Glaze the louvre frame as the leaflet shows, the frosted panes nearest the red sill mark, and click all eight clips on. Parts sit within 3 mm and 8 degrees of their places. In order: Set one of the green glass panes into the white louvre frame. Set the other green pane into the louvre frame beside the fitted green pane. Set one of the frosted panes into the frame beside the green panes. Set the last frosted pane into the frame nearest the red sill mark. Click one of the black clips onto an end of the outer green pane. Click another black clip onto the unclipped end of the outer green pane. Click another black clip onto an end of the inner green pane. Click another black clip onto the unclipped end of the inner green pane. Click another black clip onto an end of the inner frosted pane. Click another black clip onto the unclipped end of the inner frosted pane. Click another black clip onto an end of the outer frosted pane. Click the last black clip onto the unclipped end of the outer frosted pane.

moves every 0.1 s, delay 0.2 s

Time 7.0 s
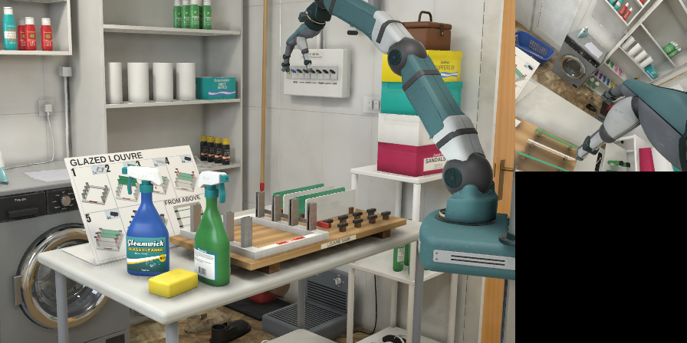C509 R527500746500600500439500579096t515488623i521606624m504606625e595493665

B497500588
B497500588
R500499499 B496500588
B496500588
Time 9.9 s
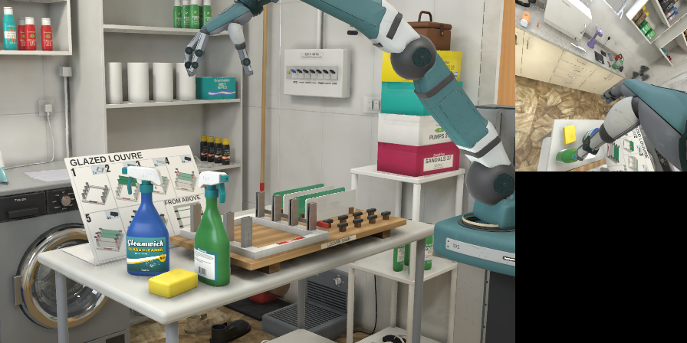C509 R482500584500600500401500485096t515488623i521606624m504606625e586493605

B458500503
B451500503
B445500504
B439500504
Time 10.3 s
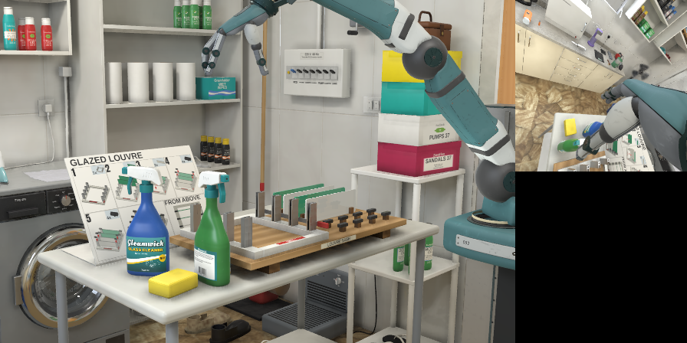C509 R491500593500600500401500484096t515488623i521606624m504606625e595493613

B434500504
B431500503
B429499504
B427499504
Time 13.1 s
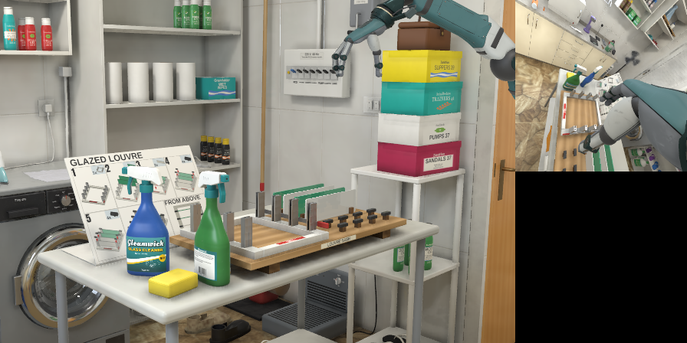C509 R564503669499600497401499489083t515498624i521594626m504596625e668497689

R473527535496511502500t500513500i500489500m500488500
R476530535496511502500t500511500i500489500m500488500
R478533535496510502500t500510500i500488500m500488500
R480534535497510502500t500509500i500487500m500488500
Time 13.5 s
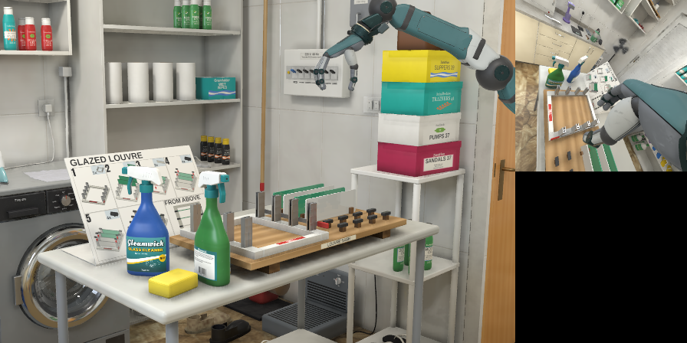C509 R552513683497600491400497506055t515511624i521581626m504582625e661503693

R482534535497510502500t500509500i500492500m500489500
R484535535497510502500t500510500i500494500m500495500
R486536535497510502500t500500499m500499500
R488536535497509502500t501507498i500492498m500496499
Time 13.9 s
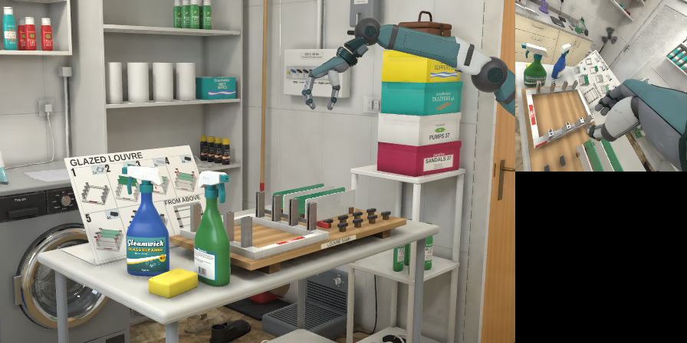C509 R543527696493599487402496520029t515523625i521567626m504567626e660504698

R488536536497509502500t500503500i500499500m500498500
R490536537497510502500t501509499i500495499m500497499
R491535538496510503500t501515496i499491497m500496498
R493533539497510503500t500501500i500499500m500499500
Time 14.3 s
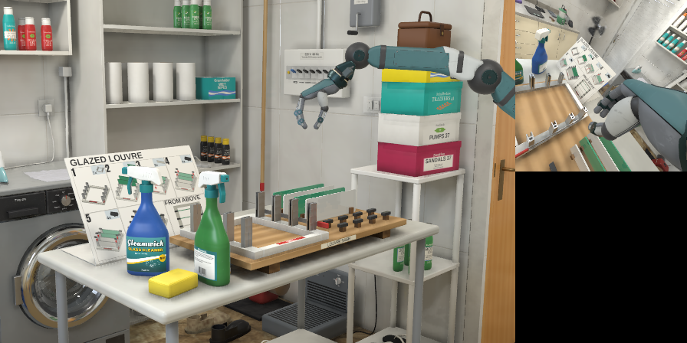C509 R537542710489598483406495534018t516530623i521561625m504563625e659506704

R494533540497510503500t499495502i500505501m500501501
R496533541497510503500
R498532541497510503500
R500532541496510502500
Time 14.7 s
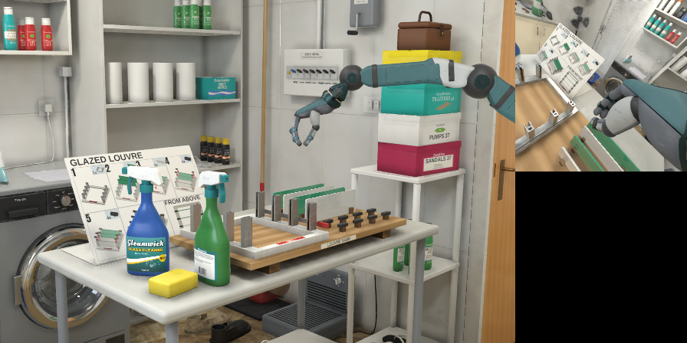C509 R534556726483597480412494547011t516535623i521559625m504562625e657509709

R501532541496510502500
R502532541497510503500
R504531540497510503500
R506530538497510503500
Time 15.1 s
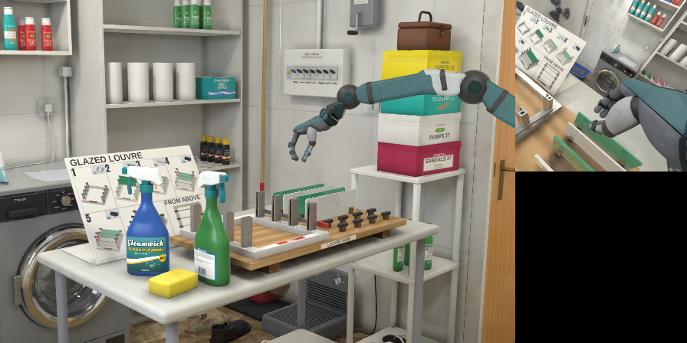C509 R533570742477595478420494560018t515531625i521563625m504563625e655514716

R505524531498508503500
R504516522499505502500
R502508511
R501503505500501500500
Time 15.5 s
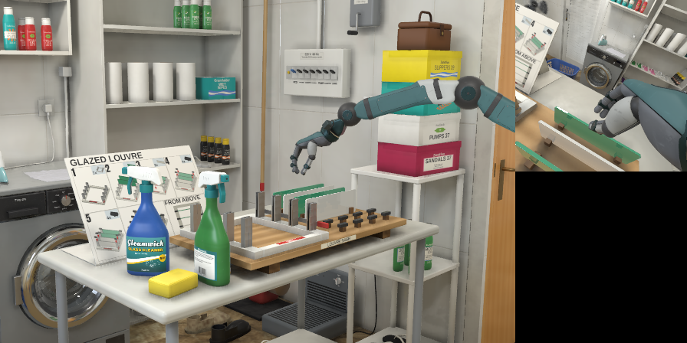C509 R534582757470593478429494570018t515531625i521563625m504563625e654518722

hold
R501500500
hold
hold
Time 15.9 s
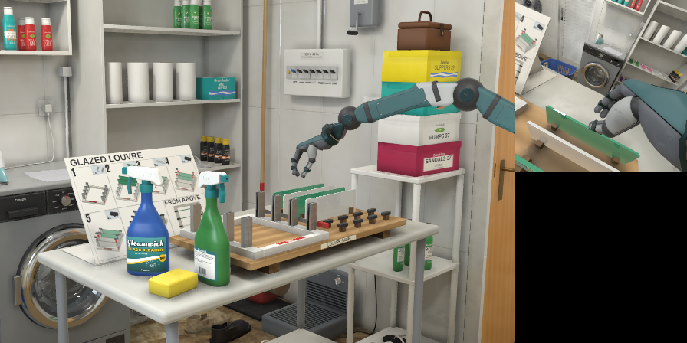C509 R535584760469592478431494572018t515531625i521563625m504563625e654519723

hold
hold
hold
R500499499
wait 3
R500508500
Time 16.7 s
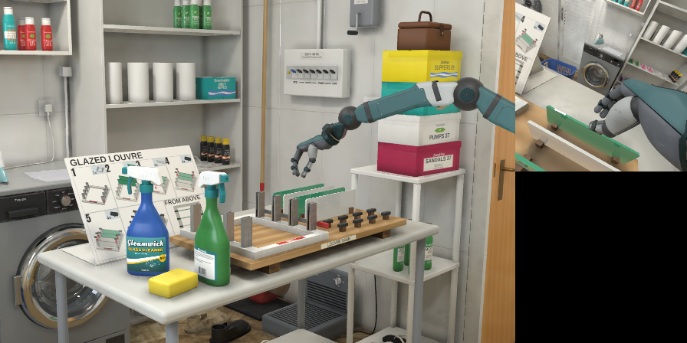C509 R535584760469592478431494572018t515531625i521563625m504563625e654518723

R500517500
R500524500
R499524500
R500521500
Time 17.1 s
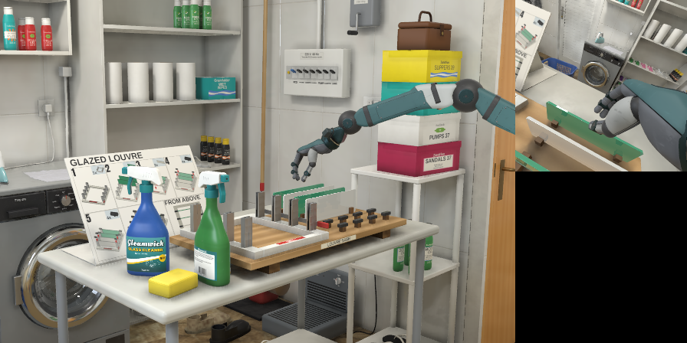C509 R535588760469592478431494572018t515531625i521563625m504563625e654519723

R500516500
R500512500
R500511500
R500507500
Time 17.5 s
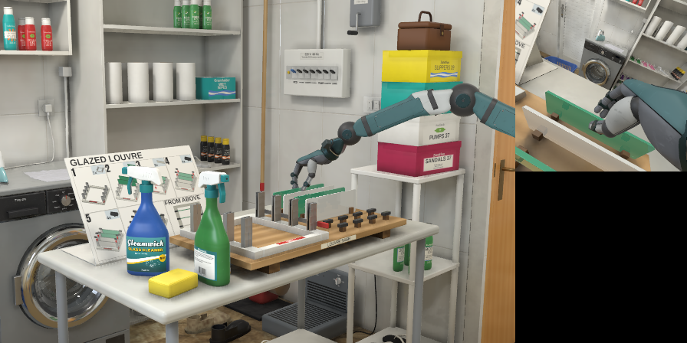C509 R535596760469592478431494572018t515531625i521563625m504563625e652523724

hold
hold
Rt500507500i500495500m500495500
R500500500
Rt500507500i500495500m500495500
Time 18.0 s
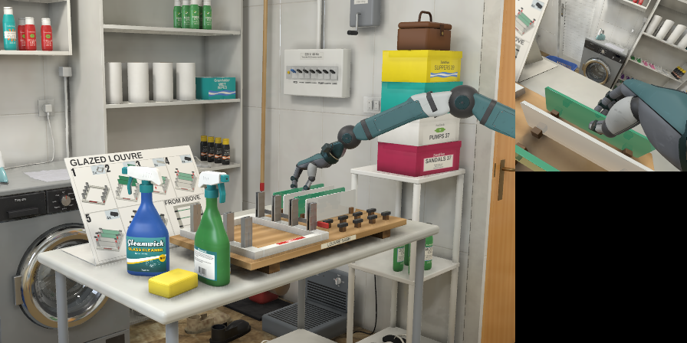C509 R535599760469592478431494572018t515531625i521563625m504563625e651524724

Rt500506500i500495500m500495500
Rt500506500i500495500m500495500
Ri500495500m500495500
Rt500505498i500498499m500499499
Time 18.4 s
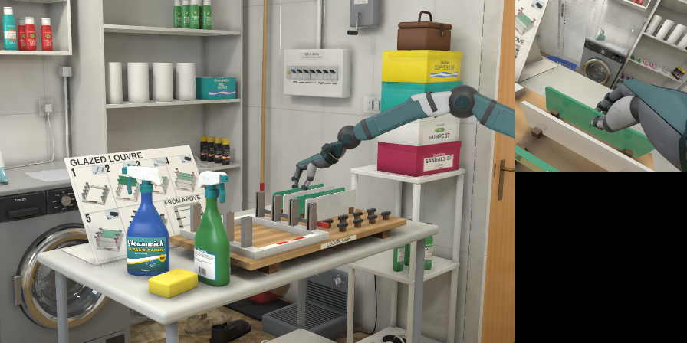C509 R535599760469592478431494572004t515538625i521557626m504556626e651524724

Rt501509496i500496498m500498498
Rt501513495i500494497m500497498
hold
hold
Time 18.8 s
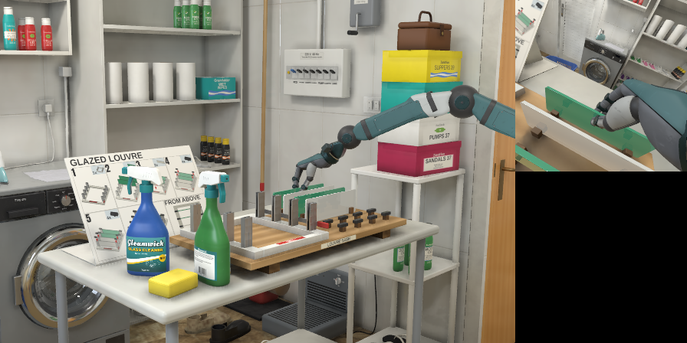C509 R535599760469592478431494572001t515540625i521556626m504556625e651524724

R500492500
R500483500
R500473500
R501467500
R501456500
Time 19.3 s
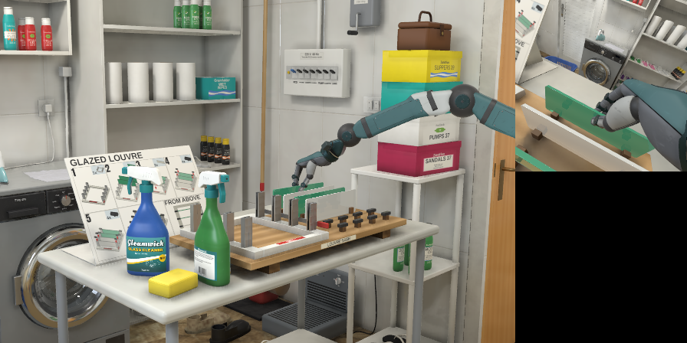C509 R535596760469592478431494572001t515540624i522556625m504556626e652523724

R501450498
R502451491498501501500
R503461482497501502500
R503478478497501502500
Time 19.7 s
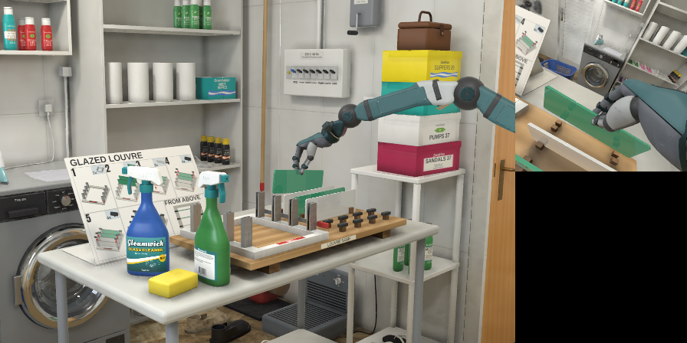C509 R535579760469592478431494572001t515540624i522556625m504556626e655517723

R503492480497500502500
R501499487
Rt502510497m501495498
hold
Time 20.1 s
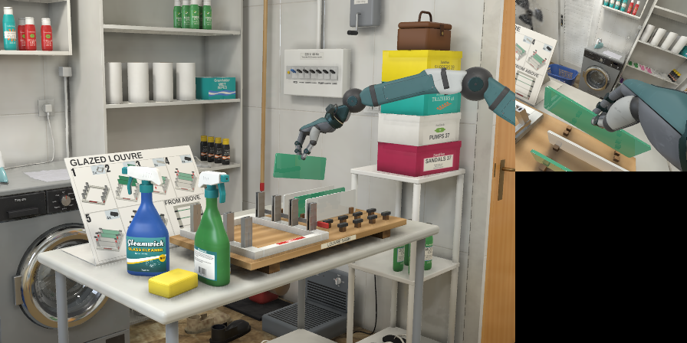C509 R536569752466590474432495573001t515540624i522556625m504556626e659510719

hold
R506499506500500499500
R513498513501500498500
R519496520502501497500
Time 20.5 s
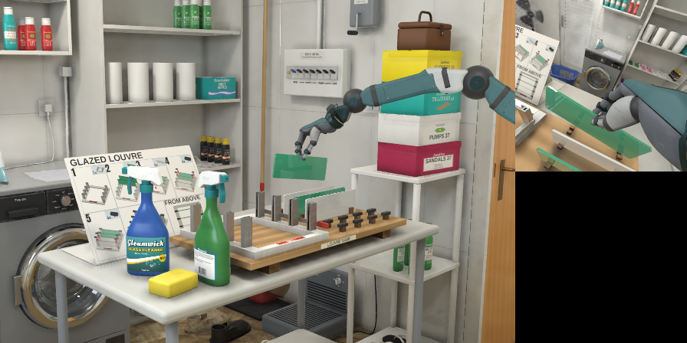C509 R536569751465590474432495573001t515540625i522556625m505555626e659510718

R521495522502501496500
R519496520502500497500
R514497515502500498500
R507498508
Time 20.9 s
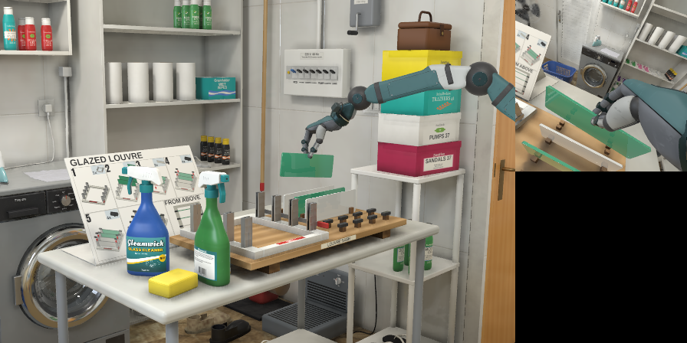C509 R543568758469592476432496574001t515540625i522556625m505555626e662507720

R503499503500500499500
hold
hold
hold
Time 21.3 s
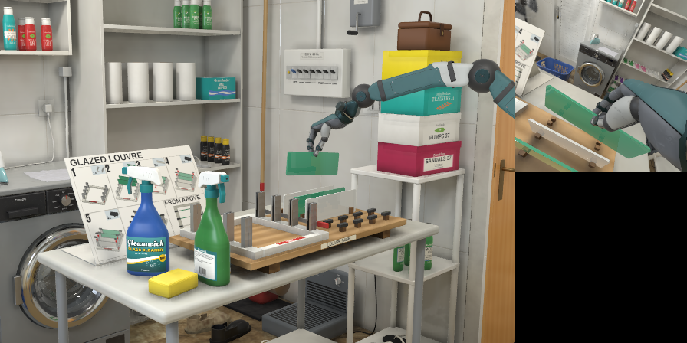C509 R546567762471593478432496574001t515540625i522556625m505555626e664505721

B505500500
B514500500
B525500500
B535500500
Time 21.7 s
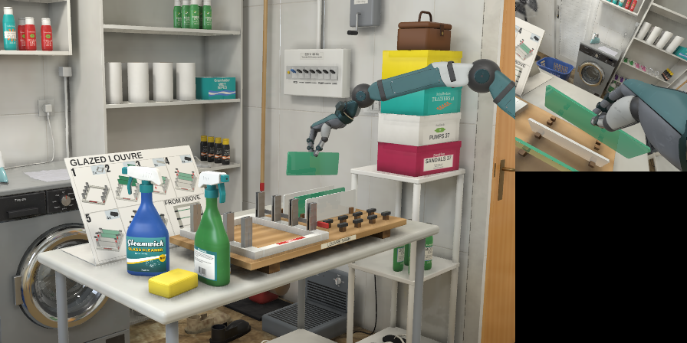C509 R546567762471593478432496574001t515540625i522556625m505555626e664505721

B544500500
B552500500
B558500499
B564500499
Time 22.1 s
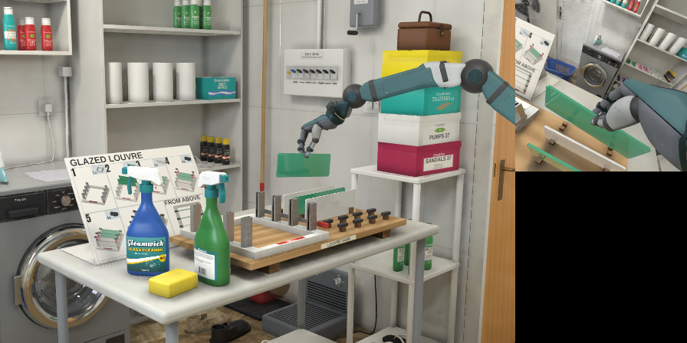C509 R537567752471593478432496573001t515540625i522556625m505555626e654505711

B568500499
B571500500
B572500500
B571500500
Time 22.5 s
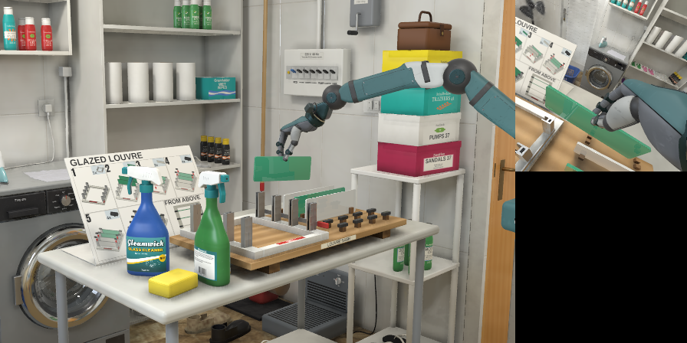C509 R518567734471593478432496574001t515540625i522556625m505555626e636505693

B568500499
B563500499
B558500500
B551500500
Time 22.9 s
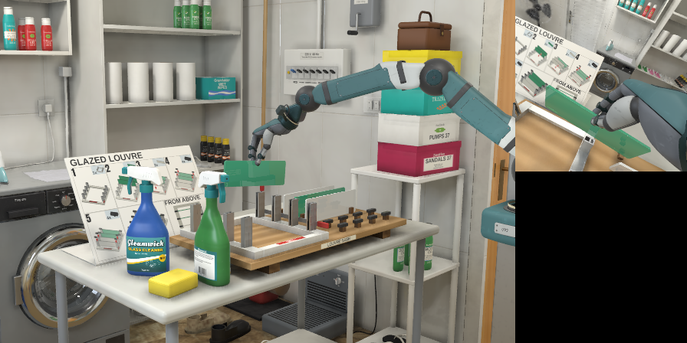C509 R497567713471593478432496574001t515540625i522556625m505555626e615505672

B543500500
R501499500 B534500500
Rt502511497m500495497 B524500500
B513500500
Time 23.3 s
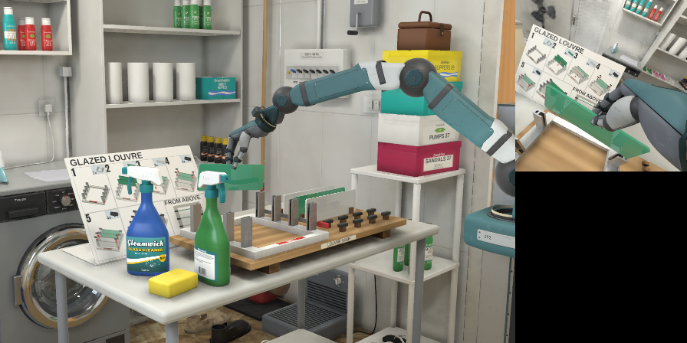C509 R482567697471593478433496574001t515540625i522556625m505556626e600505656

hold
hold
hold
hold
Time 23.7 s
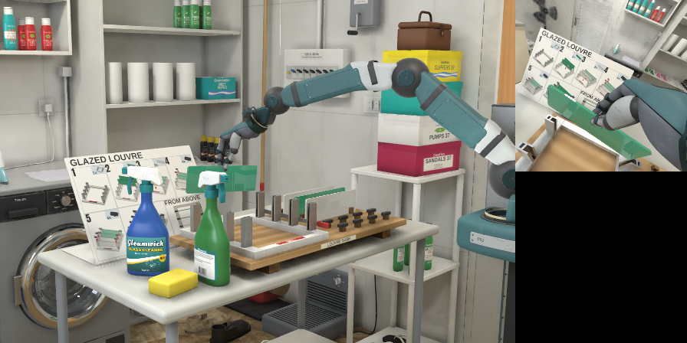C509 R477568693471593478433496574000t516540625i522556625m505555625e595505652

R501500501501499498500
R503500502502497497500
R504500502502497496500
R504501502502497496500
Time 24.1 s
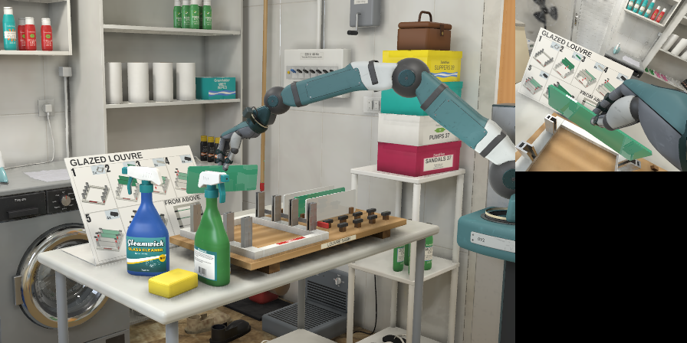C509 R478568693472593478432497573000t516540625i522556625m505555625e595505652

R504501502502496496500
R504501502502496496500
R503501502502497497500
R503503501502497498500
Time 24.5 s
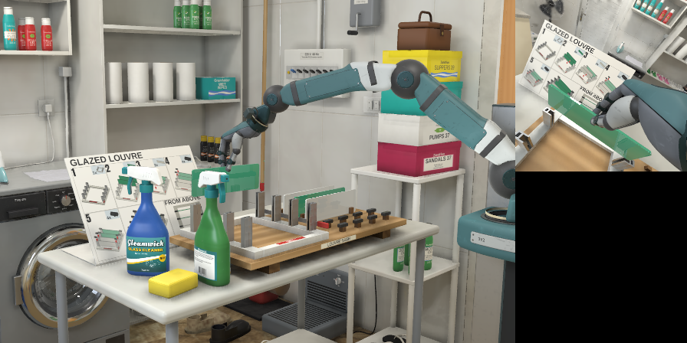C509 R480568694478596480428498570000t516540625i522556625m505555625e595506652

hold
hold
hold
hold
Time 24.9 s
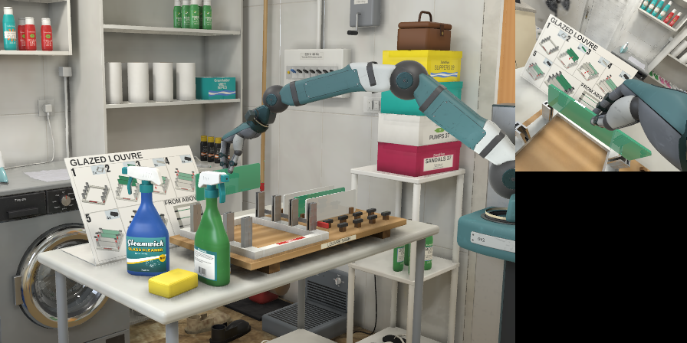C509 R481570695482597482426499567000t516540625i522556625m505555625e594507653

R500499501
hold
hold
hold
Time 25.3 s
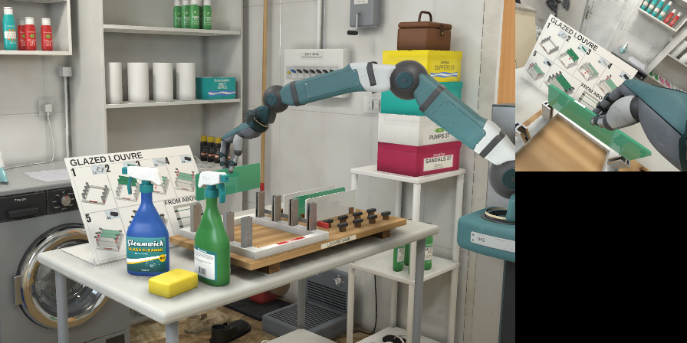C509 R481570695482597482426499567000t516540625i522556625m505555625e594507653

R501500500
R502501501
R502503501
R501504500
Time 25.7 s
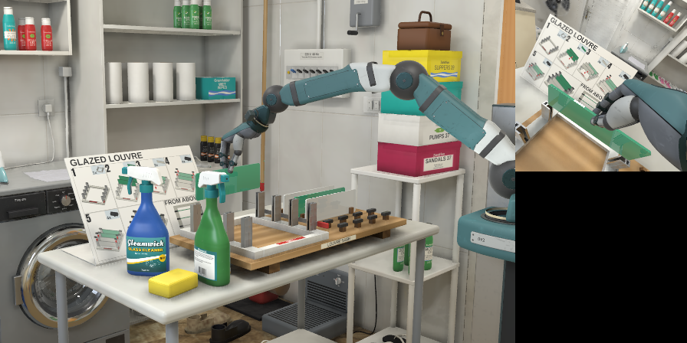C509 R481570695482597482426499567000t516540625i522556625m505555625e594507653

R500505500
R499505499
R499507499
R499508498
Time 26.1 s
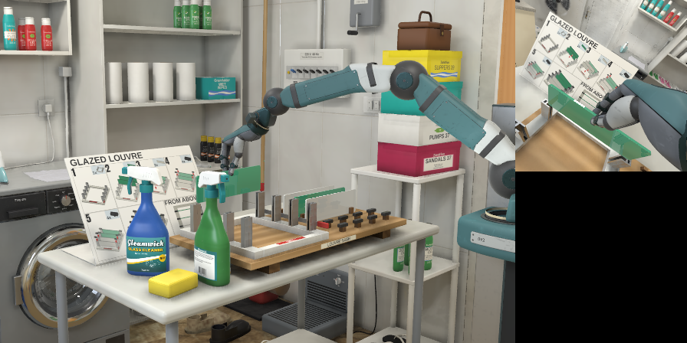C509 R481572695482597482426499567000t516540625i522556625m505555625e594507653

R499506499
R500503500
hold
hold
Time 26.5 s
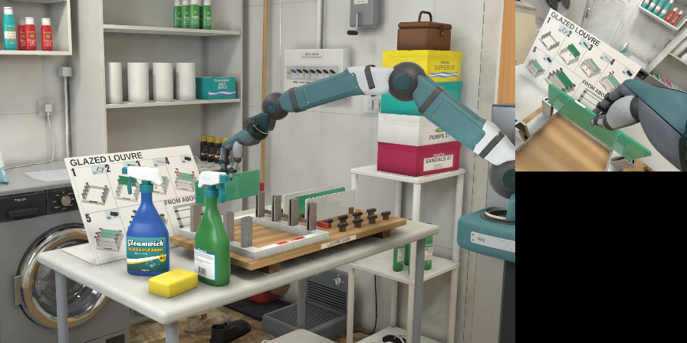C509 R480575695482597482426499567000t516540625i522556625m505555625e593508653

hold
R501508500
R501518500
R501524500
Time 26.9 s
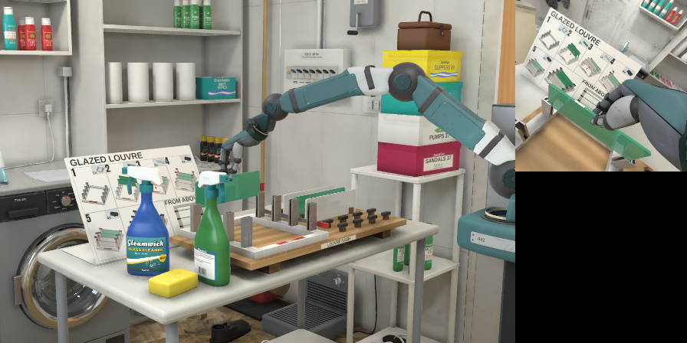C509 R480575695482597482426499567000t516540625i522556625m505555625e593508653

R501524501
R501524501
R501521501
R500515500
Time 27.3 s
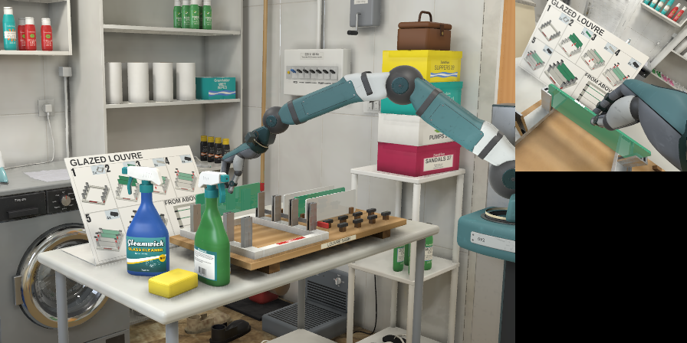C509 R481585695482597482426499567000t516540625i522556625m505555625e592510654

R500507500
hold
R501500500
hold
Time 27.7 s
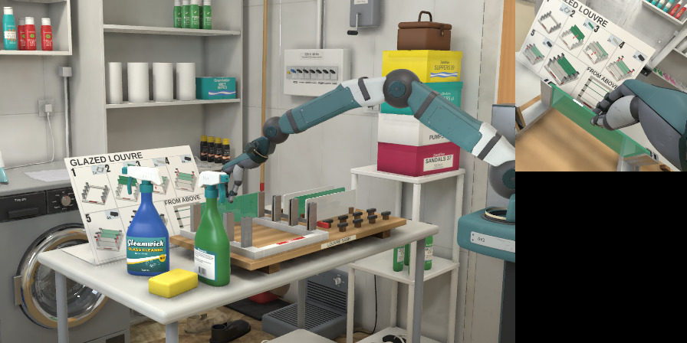C509 R481591695482597482426499567000t516540625i522556625m505555625e590512655

hold
R500500500t501509497i499495498m500497498
Rt500503499i500498499m500499499
Rt500499500i500501500m500501500
Rt500497500i500503500m500503500
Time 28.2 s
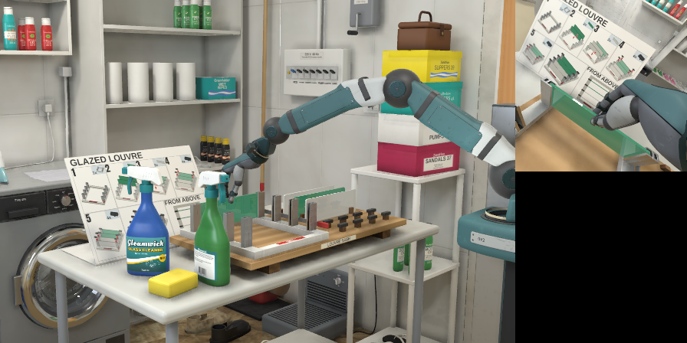C509 R481591695482597482426499567001t516540625i521556625m505555625e591512655

Rt500495500i500505500m500505500
Rt500489499i500509500m500509500
Rt500492499i500505500m500505500
Rt500495499
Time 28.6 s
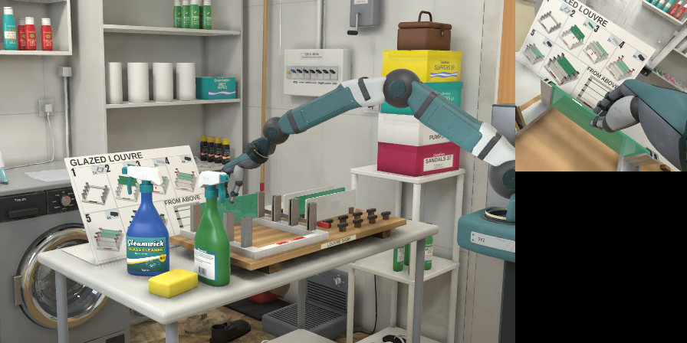C509 R481591695482597482426499567009t516536625i522560625m505559625e590512655

R500498500i500499500
R500491500
R501484499
R505480495499501501500t499500500
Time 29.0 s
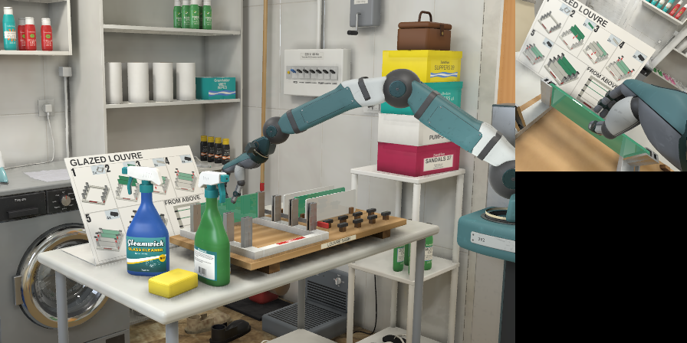C509 R481591695482597482426499567019t516530624i522564625m504563625e591512655

R511481490499502503500
R519489483498503505500
R525497478497504507500
R522501480497504506500
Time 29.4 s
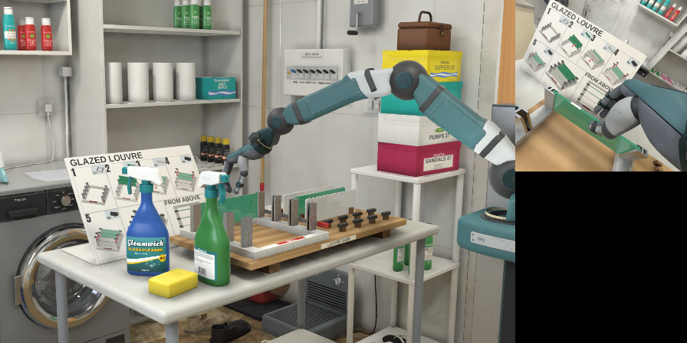C509 R484583692479596481427497568019t515530624i522563625m504563625e594507653

R515502486498503504500
R507502493499501502500
R502501497
hold
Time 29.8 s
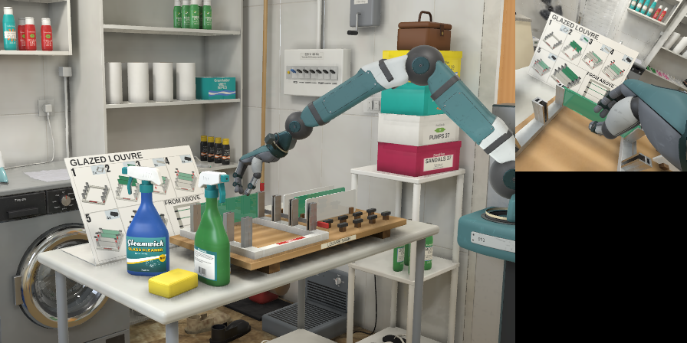C509 R491583685470593479431494572019t515530624i522563625m504563625e602498648

hold
hold
B494500500
B484500500
B472500499
